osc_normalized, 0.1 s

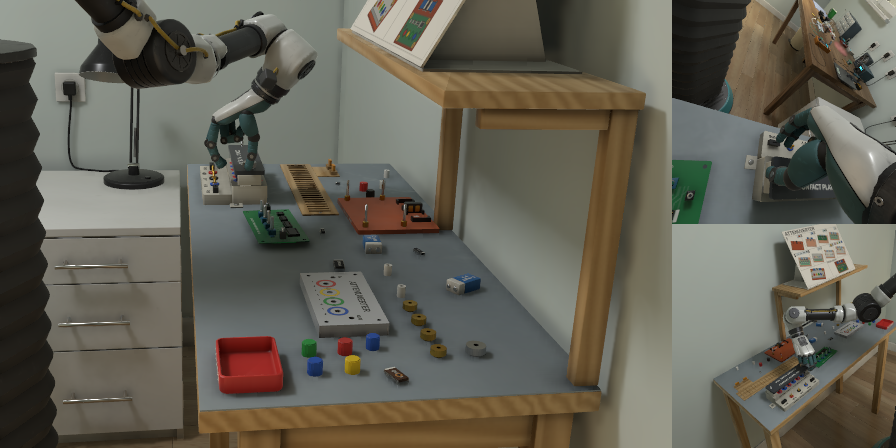R 494 -267 82, 0 0 -100, -18 98 0, 37, tips 18 17 125, 23 68 125, 6 68 125, -10 41 64, -21 39 58. Base. Camera -916 -978 474, 90 32 -31, 35 -94 4

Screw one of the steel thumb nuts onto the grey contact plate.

[0.015, 0.015, -0.001, 0.000, -0.001, 0.041, 0.47, 0.004, 0.012, -0.006, 0.000, 0.000, 0.000, 0.000, 0.000, 0.000, 0.000, 0.000, 0.000, 0.000, 0.000, 0.000, 0.000, 0.000, 0.000]
